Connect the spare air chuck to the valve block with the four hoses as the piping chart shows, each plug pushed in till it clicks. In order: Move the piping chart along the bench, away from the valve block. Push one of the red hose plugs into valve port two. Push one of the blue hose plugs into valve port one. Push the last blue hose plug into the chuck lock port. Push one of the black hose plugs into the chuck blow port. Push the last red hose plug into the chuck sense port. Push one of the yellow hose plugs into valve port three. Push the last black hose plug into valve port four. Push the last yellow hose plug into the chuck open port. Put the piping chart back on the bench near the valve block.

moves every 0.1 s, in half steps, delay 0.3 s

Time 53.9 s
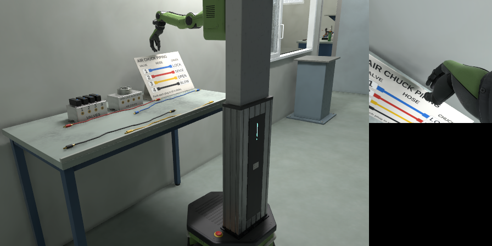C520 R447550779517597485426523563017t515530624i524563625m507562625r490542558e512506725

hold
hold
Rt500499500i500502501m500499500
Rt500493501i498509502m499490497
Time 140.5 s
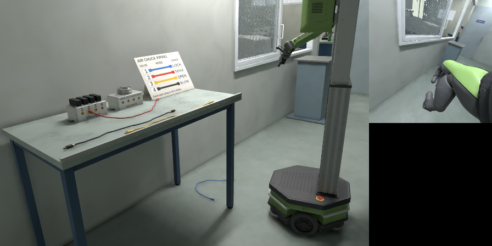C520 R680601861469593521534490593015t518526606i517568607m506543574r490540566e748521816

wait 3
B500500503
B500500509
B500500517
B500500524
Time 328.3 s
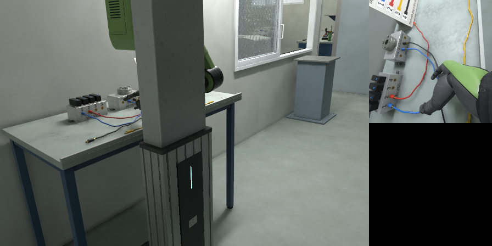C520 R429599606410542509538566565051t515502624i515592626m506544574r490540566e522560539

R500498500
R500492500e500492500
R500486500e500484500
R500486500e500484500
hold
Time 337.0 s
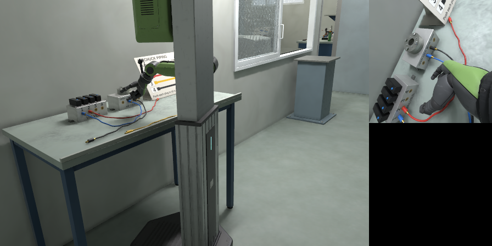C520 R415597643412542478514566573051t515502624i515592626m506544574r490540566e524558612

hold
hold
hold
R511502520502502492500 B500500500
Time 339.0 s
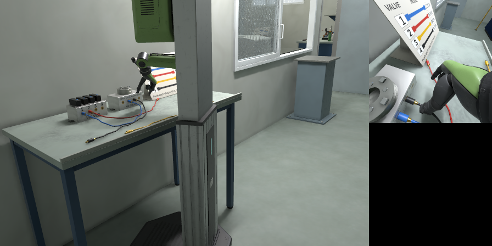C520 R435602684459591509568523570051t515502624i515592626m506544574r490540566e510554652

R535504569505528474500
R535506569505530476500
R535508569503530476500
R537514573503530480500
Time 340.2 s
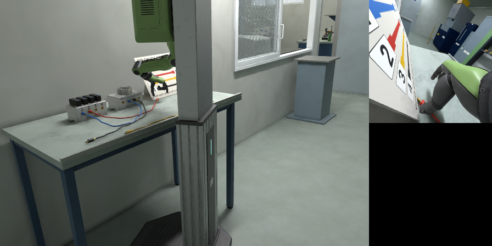C520 R454613720508598520595487527051t515502624i515592626m506544574r490540566e486552666

hold
hold
R500500502
hold
hold
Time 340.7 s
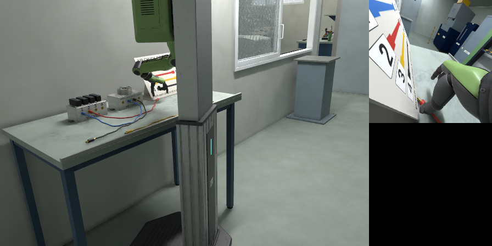C520 R454613720507598521595487528051t515502624i515592626m506544574r490540566e487552665

hold
R500504496502502500500
R504510492502504502500
R504518492
R502524496500502504500
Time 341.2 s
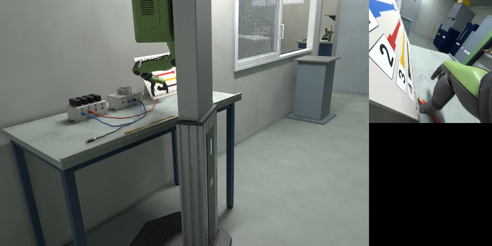C520 R454613720507598521595487528051t515502624i515592626m506544574r490540566e487552666

R500526500
R502522500498500502500
R508514500
R516508499500500498500
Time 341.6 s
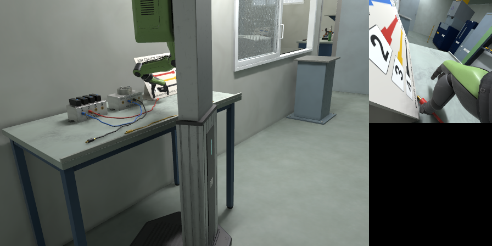C520 R454616719507598521596488526051t515502624i515592626m506544574r490540566e487553664

R522502497502500496500
R524498497502500496500
R524498497502500496500
R520498497502500496500t500502500i500498499
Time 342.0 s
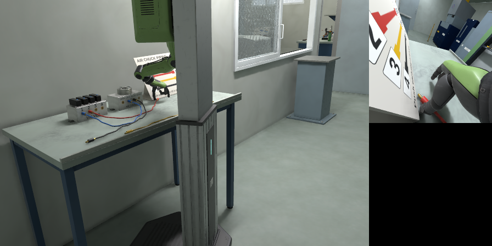C520 R456620719506598520596489526051t515502624i515592626m506544574r490540566e487553664

R508496494508500502500t501507495i501491488
R494492494512500510500t501512486i501489484
R486494491513500515500t501511483i501490484
R482496491513500517500t500509487i501490492
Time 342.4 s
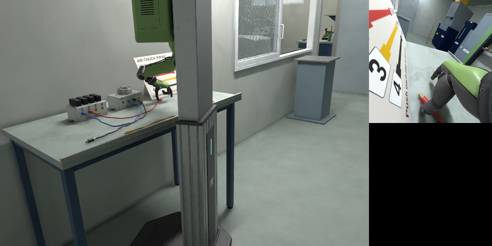C520 R461620719508597522596486526051t515502624i515591626m506544574r490540566e490553663

R482500491511502518500t500505496i499500500
R484504491511502518500t500507498i501495498m500500499r500500499
R484508491509502518500t500503499i500497499m500500501r500500501
R486508493509502518500t500505498i501492497m500499500r499500500
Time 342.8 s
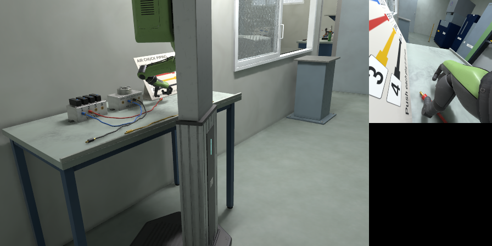C520 R458619718500595530597493524029t516516608i516576608m506544574r490540566e495553662

R490504496t501513496i502486495m500500497r500501498
R496502498502500504500t500499500i500499500m500500501r500501500
Rt501506499i501495499m500500499r500500499
Rt500494502i498508503m500500502r500499502
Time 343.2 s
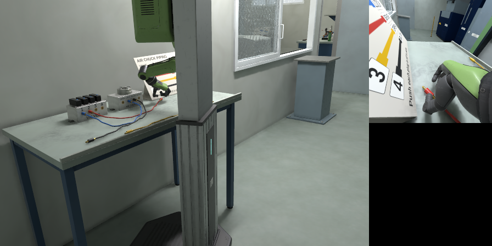C520 R455620716488592537597504523020t516522606i517571607m506544574r490540566e498553661

Ri499505502
Ri499506502r500500501
R500502500
R498510498500502502500
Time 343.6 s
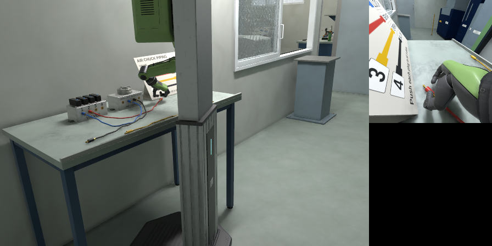C520 R454620716486591538597505523012t517528605i518565606m506543573r490540565e498553660

R494520496498506504500
R496522496
R498520498498502502500
R500518500498500502500
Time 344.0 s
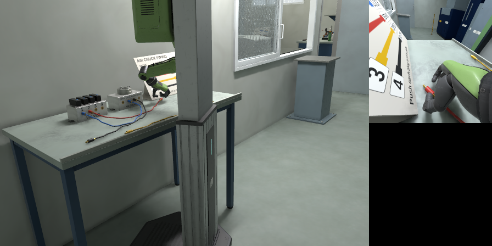C520 R454621716486591538597506522019t517523606i517571608m506543574r490540566e498554660

R500516500
hold
hold
Rt501504500i500496501
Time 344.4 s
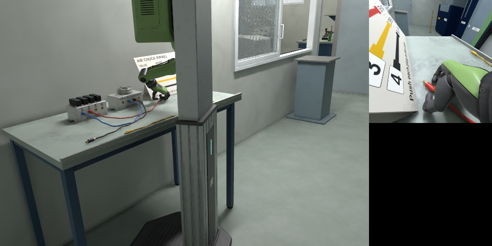C520 R454625716485592537598508520019t517523606i517571608m506543574r490540566e496555659

Rt501505500
Ri500495501
R498504500i500495500
Rt500501500i501495500
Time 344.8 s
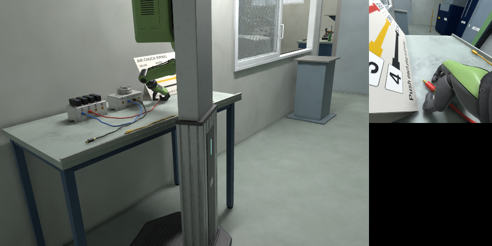C520 R454626716485592536598508520017t517525606i517569607m506543574r490540566e495555659

Rt500502500i501495500
Rt500503500i500496501
Rt500503500i500496501
R498502500500500500500t500504500i500496501
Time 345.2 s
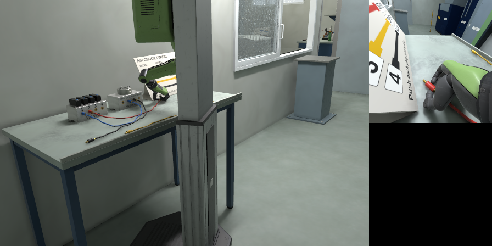C520 R454626716485592536598508520010t518528606i518563607m506543574r490540566e495555659

R498502500t500501499i500498499
Rt501506497i501494497m500500497r500500498
Rt501511494i502490494r500500497
R500500500t501509495i502492495m500500497r500500497
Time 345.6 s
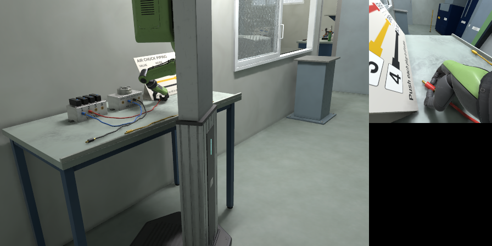C520 R454626716485592536598508520005t517531607i518559608m506543574r490540566e495555659

R500492500t501509496i502491495m500500497r500500497
R500484500502500498500t501504499i501494497m500500497r500500497
R500474500504500498500t501500500i500497498m500500497r500500497
R500464500504500496500m500500497r500500497
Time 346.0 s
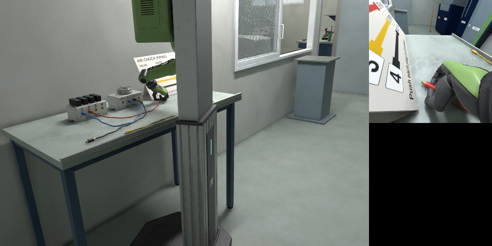C520 R454626716485592536598508520002t517534605i519559607m506543571r490540563e495555659

R500456500504500496500m500500497r500501497
R500454500504500496500t500504499i501493498m500500497r500501497
R500468500504500496500
Rm500501498r500501499
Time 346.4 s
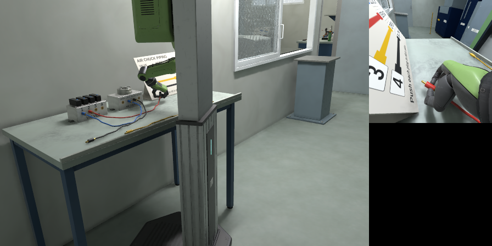C520 R453620716487591538598506520003t518533605i518559607m506544567r490540559e497554660

hold
hold
Rm500501499r500501499
R496498490498496502500
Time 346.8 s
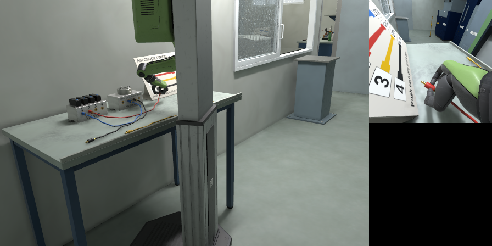C520 R454615716488591540598504520004t517533606i518558608m506544564r490542557e498553662

R489496474496488502500
R482494457492480504500
R476494449490474504500
R474494445488470506500
R472496445488466506500
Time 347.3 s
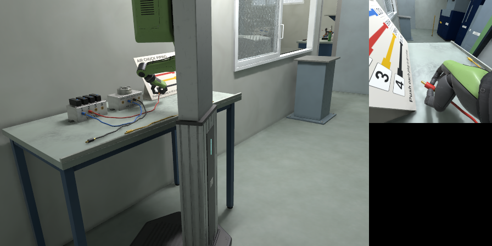C520 R453615714486591539597505524004t517533606i518558608m506545563r490543556e499553661

R472496445488466508500
R474496445490466508500
R472494443490466508500
R472494443490468508500
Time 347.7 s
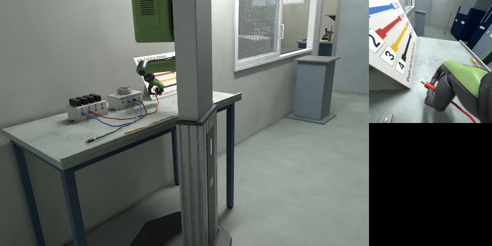C520 R447613703476593527590510543004t517533606i518558608m506545563r490543556e505553657

R468500447490468510500
R462508451490468510500
R459518466492474510500
R462526493494484506500
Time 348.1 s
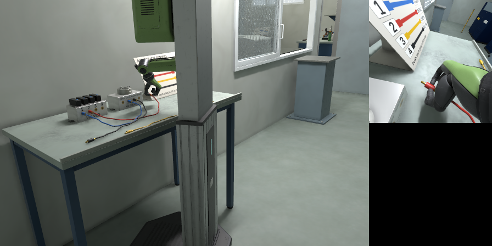C520 R441612691466593513577519561004t517533606i518558608m506545563r490543556e509554653

R476524509498492504500
R488514508
hold
Ri501493496
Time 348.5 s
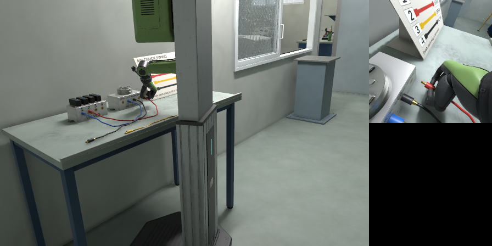C520 R433616685460591501563527573004t517533606i518558608m506545563r490543556e509556649

hold
hold
hold
hold
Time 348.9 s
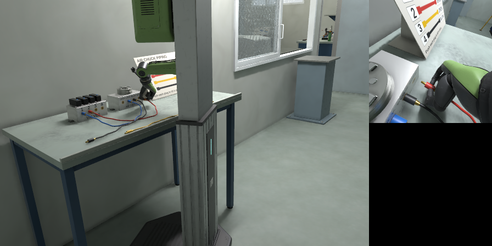C520 R432617685459591501562528573004t517533606i518558608m506545563r490543556e508557648

R500498500500496500500
R500498498502490500500
R500498500502484502500
R500500500504482502500
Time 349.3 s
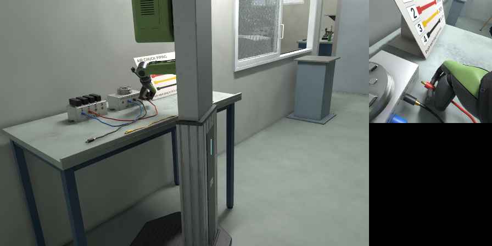C520 R432617685459591501562528573004t517533606i518558608m506545563r490543556e508557648

R500500500502484502500
R500500500502488502500
hold
hold
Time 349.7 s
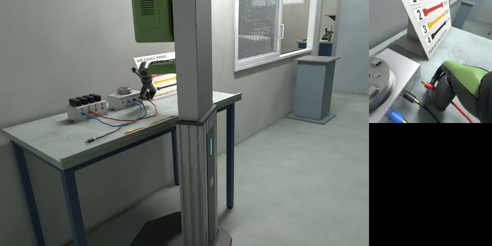C520 R432617685458591498553527580004t517533606i518558608m506545563r490543556e510555649

hold
R496500504500498500500
R490500508
R488500510500498498500
R488500510
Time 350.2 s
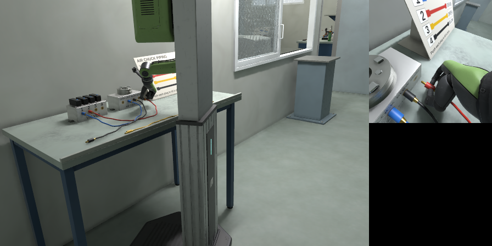C520 R432617685457590497550527582004t517533606i518558608m506545563r490543556e512555649

R490500508
R492500508500500500500
R494500508t501503499
R494498508
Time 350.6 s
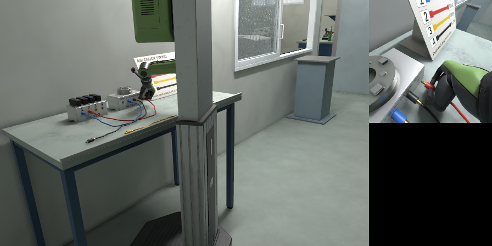C520 R430617687458591497549526583004t517533606i518558608m506545563r490543556e509555650

R494498506500500500500
R494498504
R494500504
R494500506500500500500t502505498i502492495
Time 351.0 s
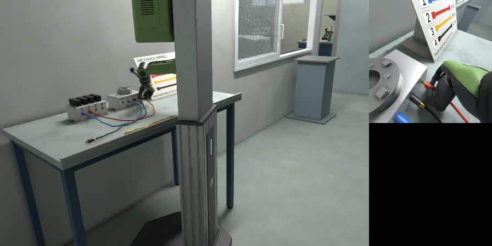C520 R428617688458591497549525583004t517533607i518558608m506545563r490543556e508556650

R494500504t502507497i502491494
Rt502508496i502490494
Rt501510495i502489493
Rt501511495
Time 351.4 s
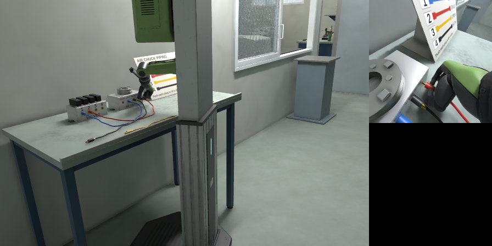C520 R428617689458591497549525583004t518533607i518558607m506545563r490543556e507556651

Rt502514493i503486490
Rt503520488i505480485
Rt503521488
R494496500t503521489i505478484
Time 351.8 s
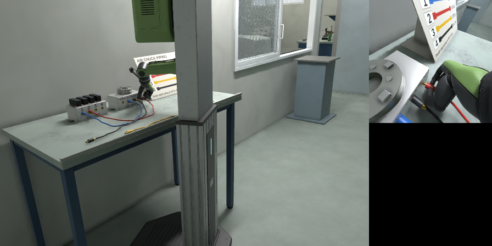C520 R428617689459591497550525583003t518533606i518558607m506545563r490543556e506556651

hold
R492496502
R488498504
R484496505
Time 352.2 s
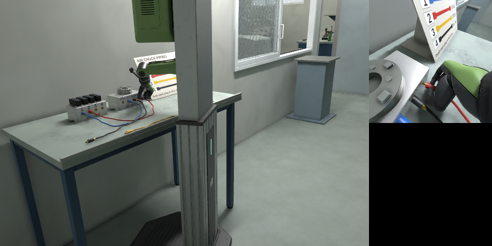C520 R428617689459591497550525583002t518535605i518558607m506545563r490543556e506556651

R482496507
R480496507
R480496507
R478496509
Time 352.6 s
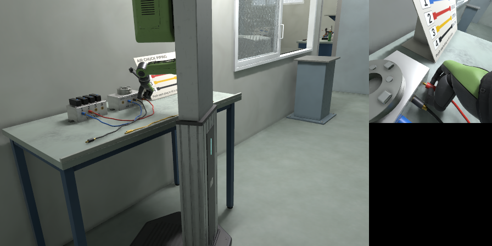C520 R428617689459591497550525583002t517535606i518558608m506545563r490543556e506557651

R474496511
R471496513t504521487i505478485
R469496515
R467496517
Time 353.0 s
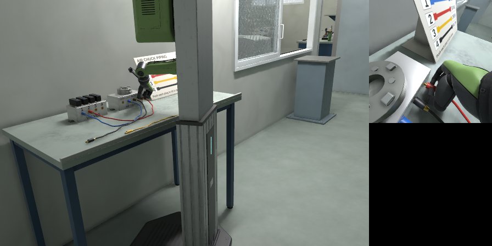C520 R427617690459591498550525583002t516535605i518558608m506545563r490543556e504557651

R467496517500496502500
R496504504500500500500
hold
hold
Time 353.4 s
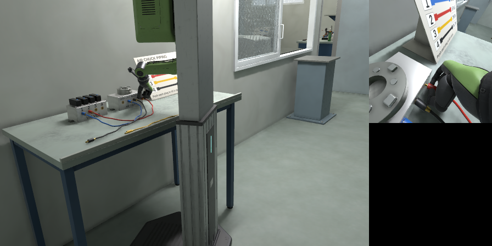C520 R426616691459591498551524583002t513535605i518558608m506545563r490543556e503557651

hold
hold
hold
R498502502500500500500
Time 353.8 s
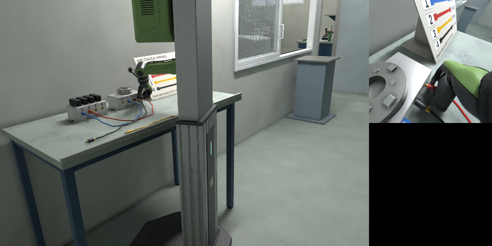C520 R426617691460591498551524582002t514535605i518558608m506545563r490543556e504557651

hold
hold
hold
R500500502
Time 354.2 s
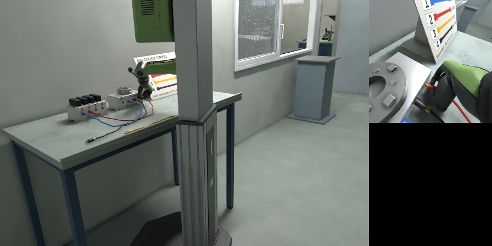C520 R427616690459591498551524582002t514535605i518557608m506545563r490543556e504557651

hold
hold
hold
hold
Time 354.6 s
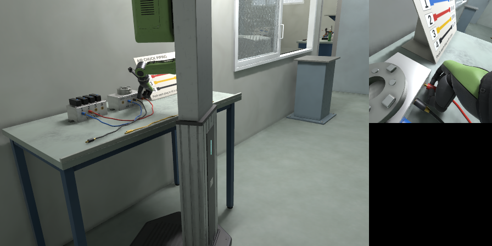C520 R427616690459591499551524582002t514535606i518557609m506545563r490543556e505557651

Rt503512494i503488493
Rt500500499i500499500
Rt499498500i497501499
Rt499497500i494502498
Rt500496501i498503499
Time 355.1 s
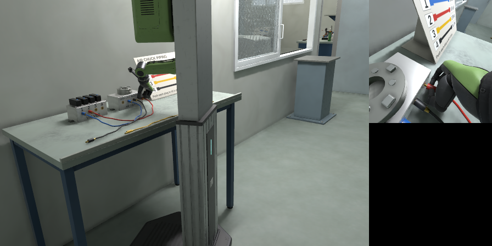C520 R427616690460592499552524582002t515534606i521558609m506545563r490543556e505557651

R500502500t501495501i499507499m500499503r500499502
Rt502495501m500499506r500498506
Rt503496500i499503500r500497507
R498502498498504500500t502500499m500500506r500498506
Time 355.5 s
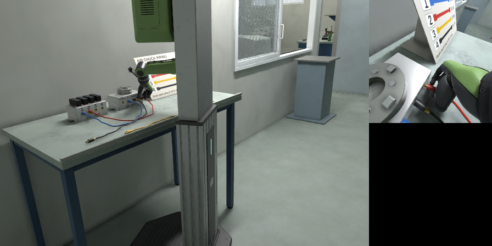C520 R427616691459591499551524582007t514531606i518560608m506545563r490543556e505557651

R494504498496512498500t501503499m500500505r500500504
R494502496494518496500m500499505r500500503
R498502496494520496500i500500499m500500502
R504502494496516498500t501501500m500500502
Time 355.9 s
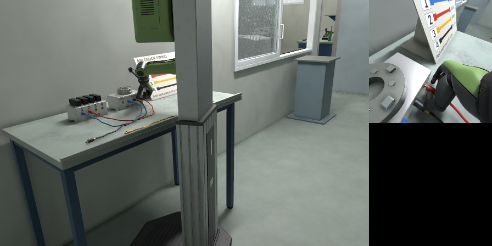C520 R427617691459591499552524582014t517526607i517565608m506544569r490540563e504557651

R506502494m500500501
R506500494
R504500498
hold
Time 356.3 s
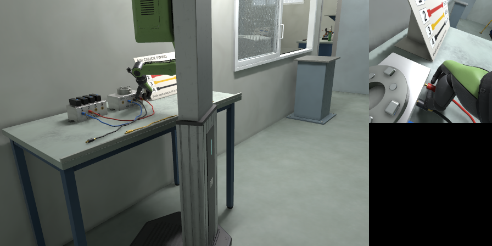C520 R426617690461592500562526574010t517529606i517565608m506544574r490540566e500559650

Rt499503500i500496500
Rt499504500
Ri501495500
Rt499503500i500495500
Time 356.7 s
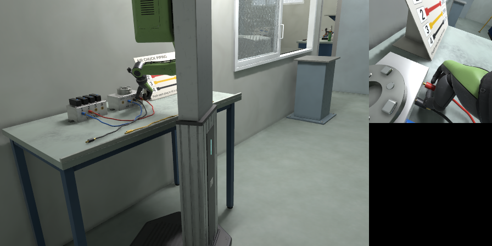C520 R427617689461592500563526573010t519530606i517565607m506544574r490540566e501559649

Ri500495500
Rt499499500i500499500
Rt501507496i502493496m500500498r500501499
Rt502516491i503485490m500500497r500500497
